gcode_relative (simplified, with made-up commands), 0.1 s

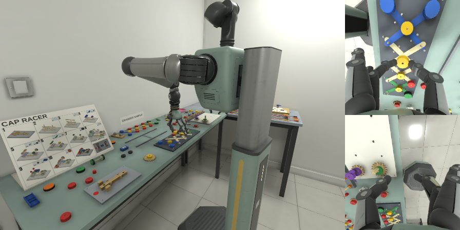R 348 -446 112, 1 0 -100, -98 -20 -1, 51, tips 0 -35 145, 23 100 131, 0 33 147, -23 102 129. L 355 38 72, -4 0 -100, 97 24 -4, 22, tips 0 21 144, 23 -87 141, 0 -19 146, -23 -77 145. Base. Camera -343 751 460, 69 -67 -27, -70 -71 -1

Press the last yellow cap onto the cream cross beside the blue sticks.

T1 G91 G1 X0.0 Y0.0 Z0.0 A0.0 B0.0 C0.0 S51.3
T2 G91 G1 X0.0 Y-1.8 Z-4.9 A0.1 B-0.1 C-0.4 S7.4
